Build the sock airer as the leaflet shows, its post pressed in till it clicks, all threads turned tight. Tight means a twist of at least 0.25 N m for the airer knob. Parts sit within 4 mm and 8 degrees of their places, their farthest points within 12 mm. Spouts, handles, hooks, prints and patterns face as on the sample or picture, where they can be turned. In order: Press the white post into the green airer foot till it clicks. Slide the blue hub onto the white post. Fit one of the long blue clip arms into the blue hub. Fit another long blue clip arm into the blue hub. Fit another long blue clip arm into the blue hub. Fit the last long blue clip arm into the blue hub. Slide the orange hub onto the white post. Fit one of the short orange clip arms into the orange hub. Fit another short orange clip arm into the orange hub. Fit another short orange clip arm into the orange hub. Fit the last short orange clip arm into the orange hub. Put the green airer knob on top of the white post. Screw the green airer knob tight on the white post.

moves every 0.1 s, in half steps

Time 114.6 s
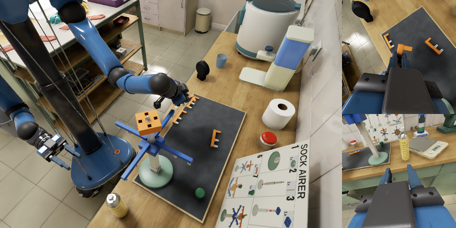C550 R407672333584526453452500413045e302683412 L519654402547576546536531412013e440643425

L469390454544538489500
L462400445544538488500
L456408437544538488500
L452412431542538487500
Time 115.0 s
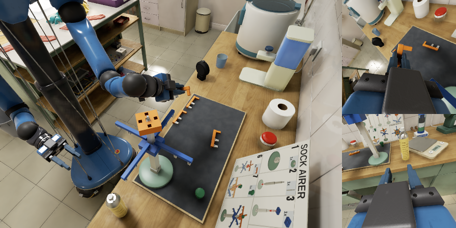C550 R407672333584526453452500413045e302683412 L510628390570552550512560421013e431641416

L448416428542538487500
L447420425544538488500
L445424424544538488500
L443428424544538488500
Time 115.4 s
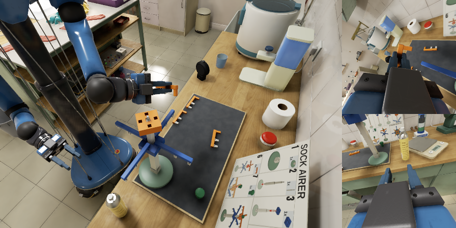C550 R407672333584526453452500413045e302683412 L500612375585531542500580440013e420639409

L440432421547540486500
L442442423547540486500
L446456429547540486500
L457478441544538488500
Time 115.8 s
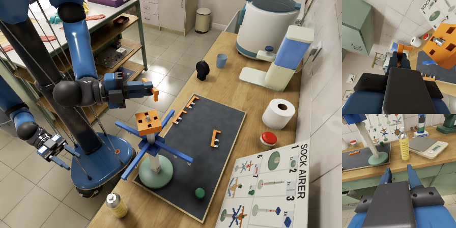C550 R407672332584526453452500413045e302683412 L487598358597511521495596473013e409641406

L469502456538532488500
L482518473526522492500
L493524489514512496500
L499518497
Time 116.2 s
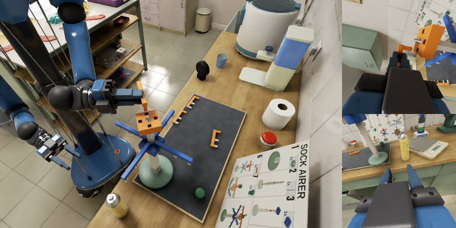C550 R407672333584526453452500413045e302683412 L480600349600500501500600499013e405648410

L500510500
L500504500500500500500
hold
hold
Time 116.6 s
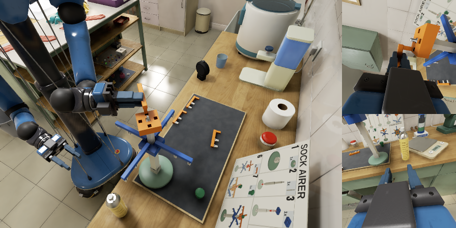C550 R407672332584526453452500413045e302683412 L480601349600500501500600499013e405649411

hold
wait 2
L502504501
L502510501502498501500
L499516502
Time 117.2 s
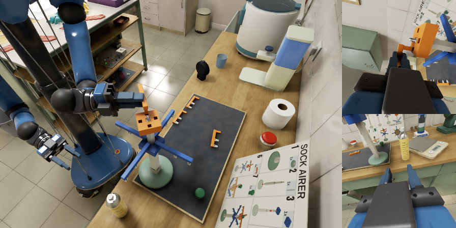C550 R407672333584526453452500413045e302683412 L481602349600500501500600500013e405649411

L499518502
L500520500
L502526501
L503532499
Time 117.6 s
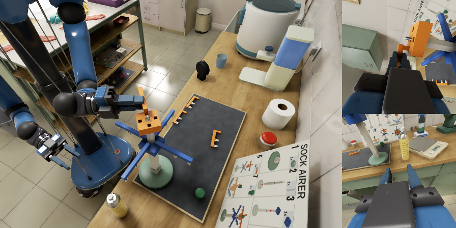C550 R406672333584526453452500413045e302683412 L480606350600498502502600499013e405651413

L503534499
L503526499
hold
hold
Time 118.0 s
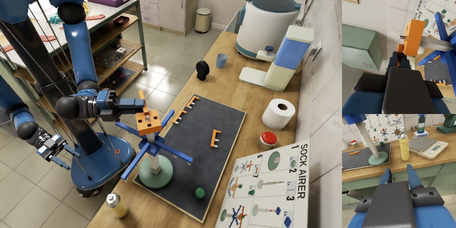C550 R406672333584526453452500413045e302683412 L480609349600498501502600499013e405653414

hold
L503514499504502506500
L503518499506502506500
hold
hold
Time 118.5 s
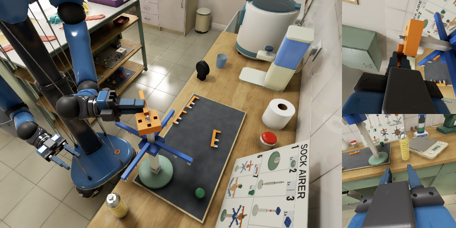C550 R406672333584526453452500413045e302683412 L480609349600498500502600499013e405653414

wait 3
L503506499504498506500
L503498499503498503515
L502498501
hold
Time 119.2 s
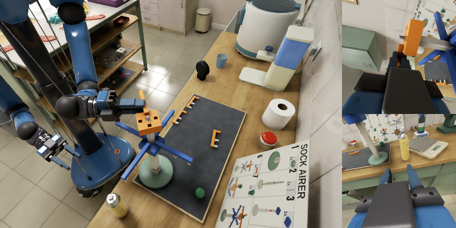C550 R407672333584526453452500413045e302683412 L481609349600499501501600500014e405653414

L500498500
hold
hold
L496500501
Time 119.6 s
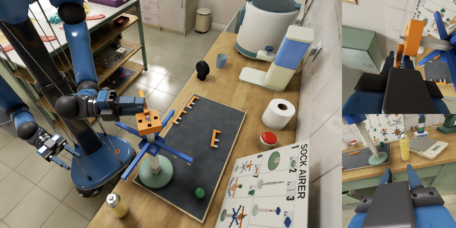C550 R407672333584526453452500413045e302683412 L481609349600500501500600500028e405652413

L481500500
L461502502501500503500
L447516512505502510500
L447534526511502518500
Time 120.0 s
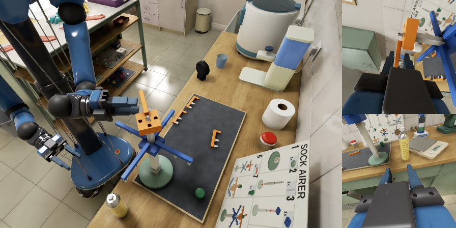C550 R407672332584526453452500413045e302683412 L473610350600503501497600502028e401654414

L470564551518502529500
L503586573520500534500
L529592582520500534500
L546588583520500534500
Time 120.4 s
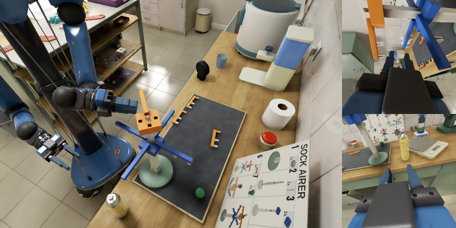C550 R406672333584526453452500412045e302683412 L472627364596527501474595517028e401663423

L556580584520500534500
L560572586518500534500
L562564586518500534500
L566560586518500534500
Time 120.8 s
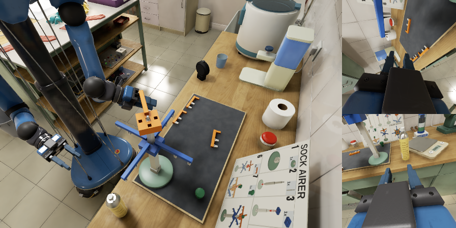C550 R407672333584526453452500412045e302683412 L484642381588547506453584529028e409668434

L568556586519500532500
L570554587519500532500
L571552589519498532500
L569550589517498531500
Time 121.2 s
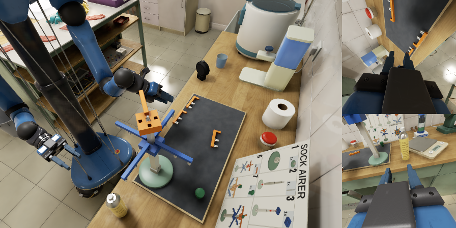C550 R407672333584526453452500412045e302683412 L501656403572568516432562541028e420668441

L567552588517500531500
L567552588519500532500
L565552588519500532500
L563554587519500532500
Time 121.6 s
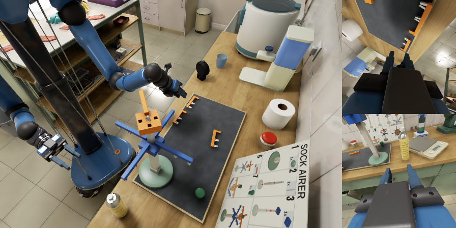C550 R407672333584526453452500413045e302683412 L515667420555579525421540547028e431665447

L560562586519502532500
L557566582519502530500
L545566568518500527500
L530562550515500524500
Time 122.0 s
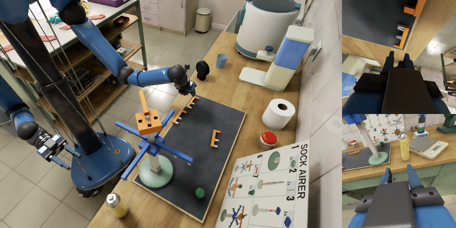C550 R407672333584526453452500413045e302683412 L529683441533586539415509551028e442659452

L516546529509502516500
L506526513504500508500
L501510503501500503500
hold
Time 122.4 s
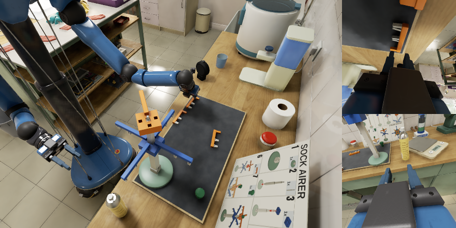C550 R407672333584526453452500413045e302683412 L531690445525587543415500552028e445657453

hold
hold
hold
L501516503
L501530503501500498500
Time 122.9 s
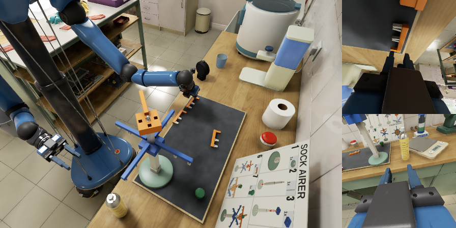C550 R407672333584526453452500413045e302683412 L531692445526587542415500552028e445657453

L503532505
L503530505
L503528505
L501522503500500500472
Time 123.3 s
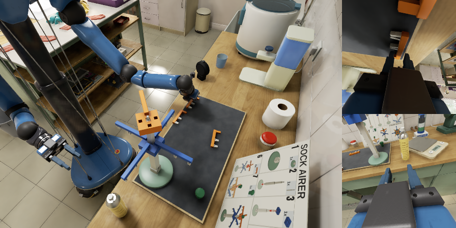C550 R407672333584526453452500413045e302683412 L532699446526586543415500552028e444658453

L499514502
hold
L500500500
hold
